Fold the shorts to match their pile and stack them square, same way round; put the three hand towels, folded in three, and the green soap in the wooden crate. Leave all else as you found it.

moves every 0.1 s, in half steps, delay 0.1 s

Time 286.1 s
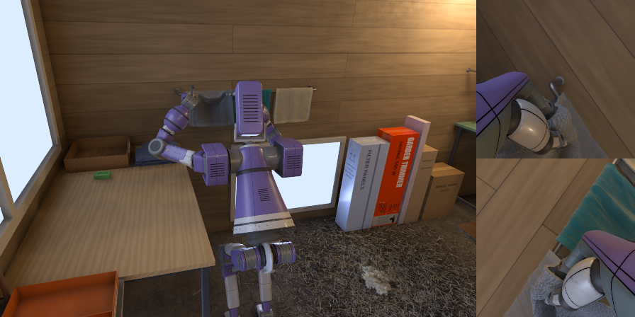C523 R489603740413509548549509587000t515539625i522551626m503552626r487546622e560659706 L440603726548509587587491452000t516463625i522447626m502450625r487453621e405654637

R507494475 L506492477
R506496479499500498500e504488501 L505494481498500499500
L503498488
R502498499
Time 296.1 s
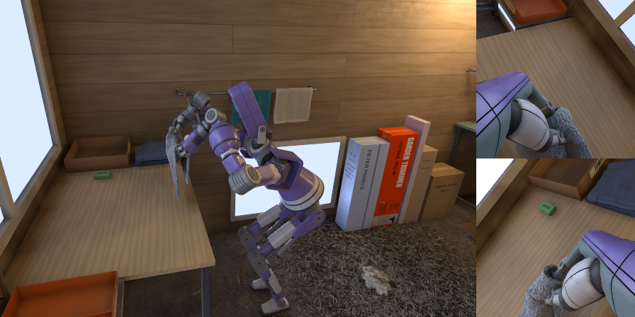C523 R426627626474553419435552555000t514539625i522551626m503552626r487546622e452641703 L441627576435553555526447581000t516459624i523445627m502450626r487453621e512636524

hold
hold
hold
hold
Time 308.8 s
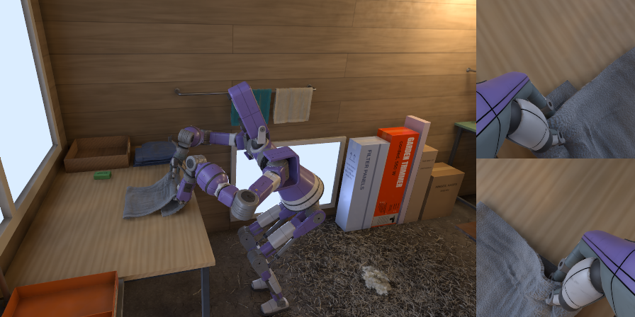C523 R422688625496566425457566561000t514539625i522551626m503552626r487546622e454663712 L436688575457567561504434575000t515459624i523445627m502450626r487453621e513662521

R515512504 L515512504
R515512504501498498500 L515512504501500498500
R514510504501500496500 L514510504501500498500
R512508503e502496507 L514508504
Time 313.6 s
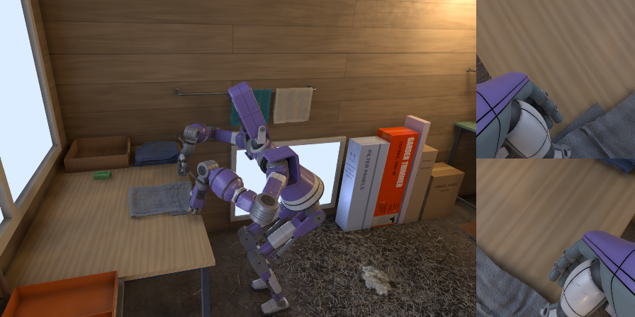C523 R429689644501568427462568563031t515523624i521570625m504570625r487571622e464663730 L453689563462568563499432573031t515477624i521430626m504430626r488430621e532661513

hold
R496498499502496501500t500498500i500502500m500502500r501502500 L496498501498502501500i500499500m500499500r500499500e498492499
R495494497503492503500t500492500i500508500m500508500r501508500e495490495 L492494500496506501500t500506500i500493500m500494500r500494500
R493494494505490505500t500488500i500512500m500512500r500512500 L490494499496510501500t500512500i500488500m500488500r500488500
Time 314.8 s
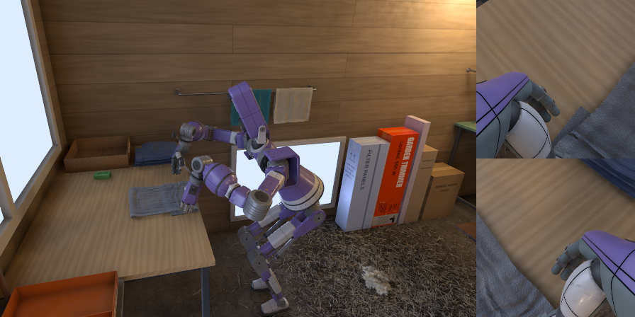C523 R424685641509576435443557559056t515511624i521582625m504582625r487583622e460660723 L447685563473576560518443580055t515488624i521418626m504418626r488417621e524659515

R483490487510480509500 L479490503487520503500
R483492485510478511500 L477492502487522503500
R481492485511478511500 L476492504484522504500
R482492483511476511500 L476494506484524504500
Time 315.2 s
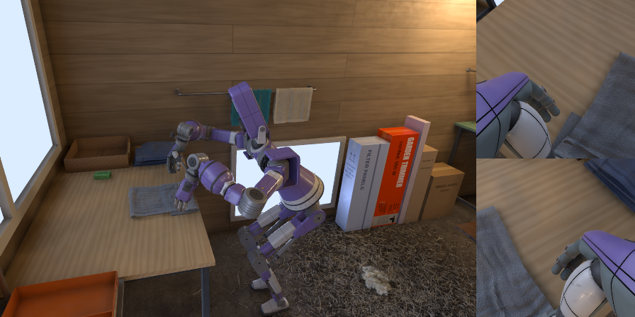C523 R421683639513581443430548552056t515511624i521582625m504582625r487583622e457659719 L443683563481581555532452582055t515488624i521418626m504418626r488417621e519657518

R482494483511476511500 L476494504483524502500
R482496483513474512500 L474496505482526504500
R482496483513474512500 L474496505482526504500
R480498480513474512500 L474498505482526504500
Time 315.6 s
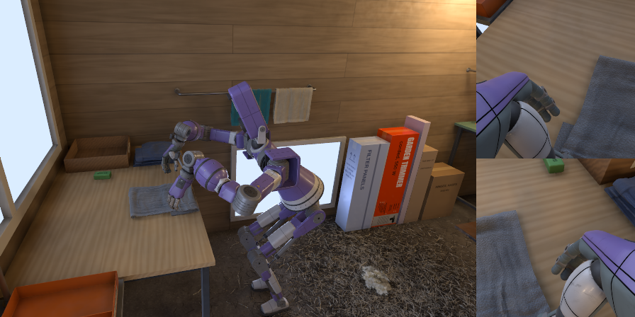C523 R417682635516587454417537542056t515511624i521582625m504582625r487583622e454657714 L437682563489588547548463579055t515488624i521418626m504418626r488417621e514656520

R479500478513474512500 L473500509482526504500
R479502476511474511500e493488481 L470502511484526504500
R480504474511474511500 L468504510484526504500
R479506472513474514500 L468506512482526504500
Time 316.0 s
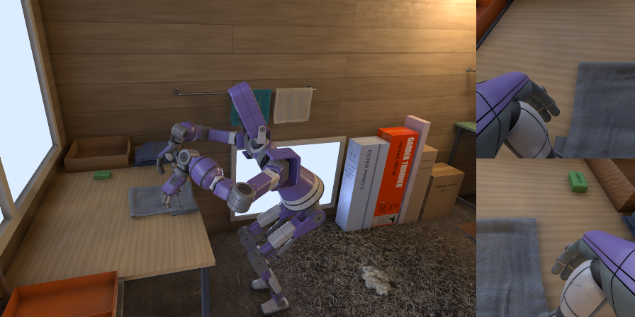C523 R412683631516593467407526527056t515511624i521582625m504582625r487583622e452655708 L431682565496593537565474572056t515488624i521418626m504418626r488417621e509655523

R479510470513474514500 L465508514482526504500e479492515
R479510470511474511500 L465510515482526504500
R481510470511474511500 L467512514484526504500
R481514472511474511500 L471514515484526504500
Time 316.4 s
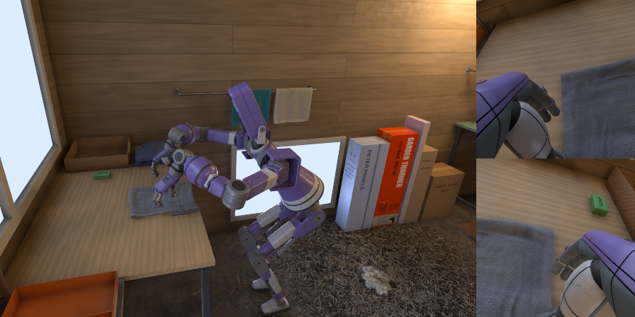C523 R408684625513597479402515509056t515511624i521582625m504582625r487583622e450654702 L424684567500597524579485560056t515488624i521418626m504418626r488417621e503654527

R484516473511474511500 L474516514484526504500
R485516477511476511500 L476516512484526504500
R489516480511476511500 L481516509484524504500
R491514485511476511500 L486516507485522502500
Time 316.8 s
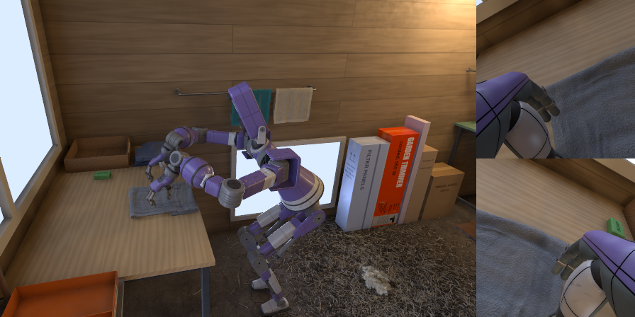C523 R404688619508599491401507490056t515511624i521582625m504582625r487583622e449655697 L418688570501599512590494544056t515488624i521418626m504418626r488417621e500655531

R495514488510478511500 L488516507485522502500
R496516493508484508500 L493516504489516503500
R497516497505490505500 L498514501493510502500
R499516498501494502500 L498514499
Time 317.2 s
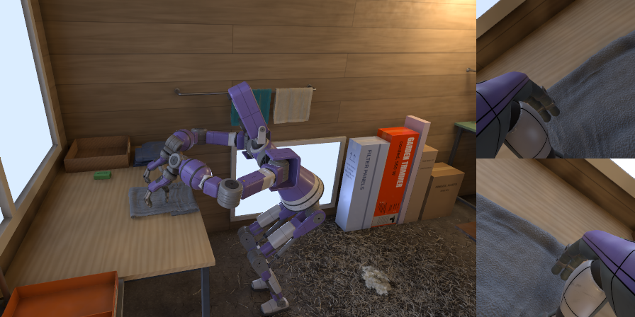C523 R402691617501600499403501475056t515511624i521582625m504582625r487583622e448656695 L415691571500600501595499530056t515488624i521418626m504418626r488417621e498656532

R500518500 L498516499500502500500
R500518500 L498518499
R498518499e500502500 L500518500
R498516499 L500518500
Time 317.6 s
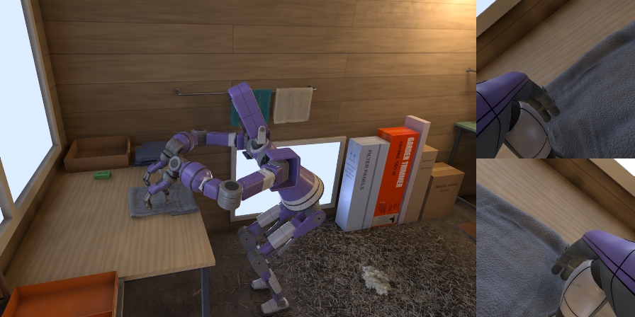C523 R402695617500600500404500472056t515511624i521582625m504582625r487583622e448658696 L415695570500600500596500527056t515488624i521418626m504418626r488417621e498658532

R499516502 L500516500
R500514500 L498514499
R500512500 L500514500
R500510500 L500512500e500500500
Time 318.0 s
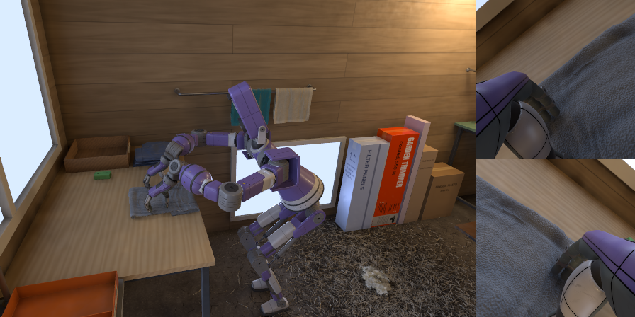C523 R401698617500600500404500472056t515511624i521582625m504582625r487583622e449659696 L415698570500600500596500527056t515488624i521418626m504418626r488417621e499660532

R500510500 L500510500e500498500
R500508500
hold
Lm500499500
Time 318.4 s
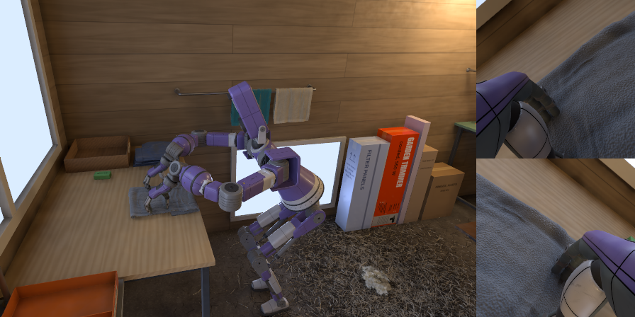C523 R401699617500600500404500472056t515511624i521582625m504582625r487583622e449659696 L415700570500600500596500528056t515488624i521418626m504418625r488417621e499660531

Rt500500501 Li501500499
Rt500504500i500497500m500498500r500497500 Lt500495500i500502500m500503500r500503500
Rt500506500i500495500m500495500r500495500 Li500505500m500505500r500505500
Rt500505500r500495500 Lt500495500
Rt500505500i500495500m500495500r500495500 Lt500495500i500505500m500505500r500505500
Rt500505500i500495500m500495500r500495500 Li500505500m500505500r500505500
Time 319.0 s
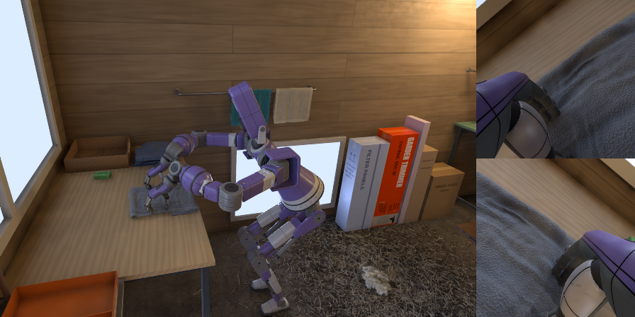C523 R402699617500600500404500472049t515513624i521577625m504577625r487578622e449659696 L415700570500600500596500528047t515484624i521422626m504422625r488422621e499660531

Rr500495500 Lt500496500i500505500m500505500r500505500
Ri500496500m500496500r500495500 Lt500496500i500505500m500505500r500505500
Rt500505500i500496500m500496500r500495500 Lt500496500i500506500m500505500r500505500
Rt500506500m500496500r500495500 Lt500495500i500506500m500505500r500505500
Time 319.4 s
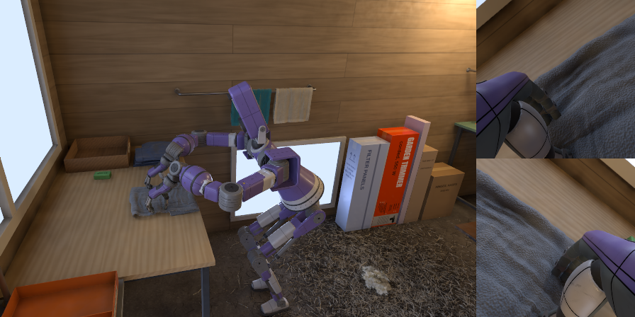C523 R402699617500600500404500472044t515514624i521572625m504573625r487572622e449659696 L415700570500600500596500528040t515481625i521426626m504427625r488428621e499660531

Ri500496500m500496500r500495500 Lt500495500i500506500m500505500r500505500
Rt500506500i500496500m500496500r500495500 Lt500495500i500506500m500504501r500505500
Rt501506500i500496500m500496500r500495500 Lt500494500i500506500m500504501r500505500
Rt501507500i500496500m500495500r500495500 Lt500494500i500506500m500505500r500505500
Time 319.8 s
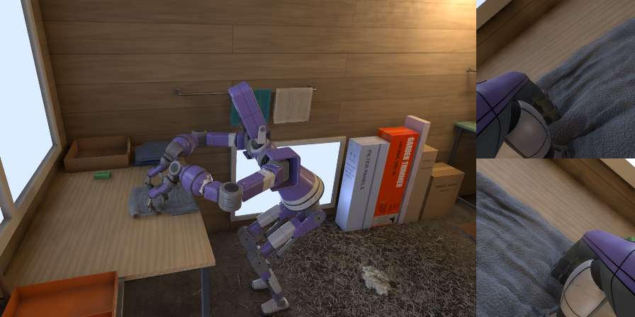C523 R402699617500600500404500472037t514516625i521568625m504568625r487566622e449659696 L415700570500600500596500528029t515477625i521433626m504433626r488434621e499660531

Ri500496500m500495500r500495500 Lt501494500i500507500m500506500r500505500
Rt500507500i500496500m500495500r500495500 Lt501493500i500507500m500506500r500505500
Rt500507499i500496500m500495500r500495500 Lt500493500i500507500m500505500r500505500
Rt500508499i500496500m500495500r500495500 Lt500493499i500508499m500506499r500505500
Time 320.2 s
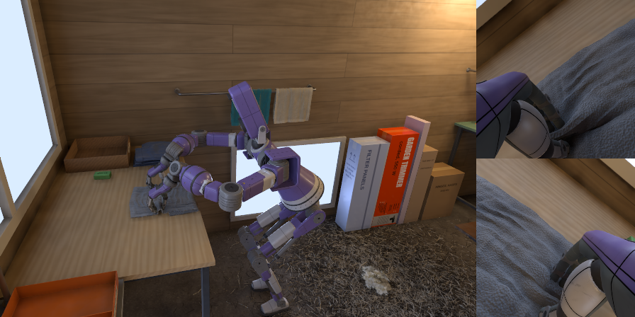C523 R402699617500600500404500472028t515520625i521563625m504562625r487559622e449659696 L415699570500600500596500528016t515471625i521440626m504440626r488441621e499660531

Rt501508500i500496500m500495500r500495500 Lt500493499i500508499m500506500r500505500
Ri500496500m500495500r500495500 Lt500493499i500507499m500505500r500505500
Rt501506500i500496500m500495500r500495500 Li500506499m500505500r500505500
Rt501509499i500495500m500495500r500495500 Lt500497500i500507499m500505500r500505500
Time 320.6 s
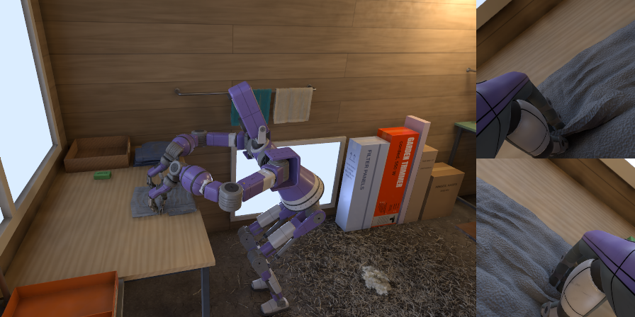C523 R402699617500600500404500472018t515525625i521558625m504556625r487553622e449659696 L415699570500600500596500528005t515466625i521447626m504446625r488447622e499660531

Rt500509499i500495500m500495500r500494500 Lt500498499i500502499m500506500r500505500
Rt500508500i500495500m500495500 Lm500506499r500504500
Rt500502500i500494500m500495500 Lt501487497i499506498m500503498
Ri500494499m500495499 Lt502474492i499512495m501505497
